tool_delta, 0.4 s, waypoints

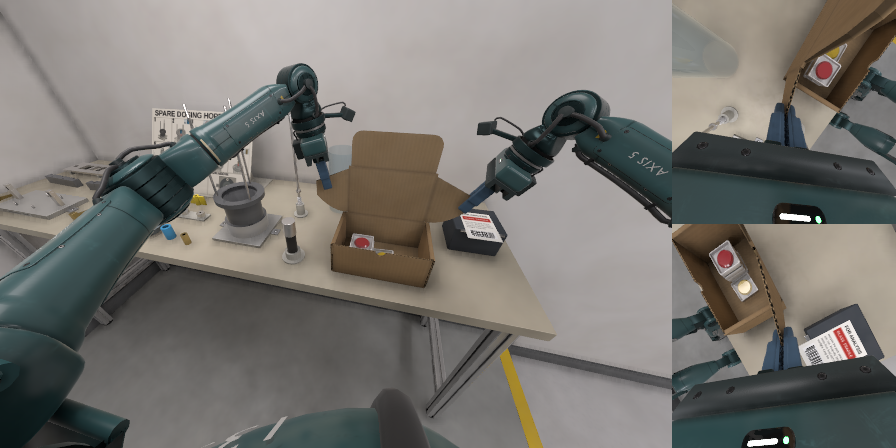R 284 263 413, -37 90 22, 50 0 86, 3. L -22 248 492, 24 97 3, 7 1 -100, 3. Base. Head 13 37. Camera 426, 0 60 80, 100 0 0

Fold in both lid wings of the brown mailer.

R503478502487500530502 L502516501508500468502 B500500500 E499500
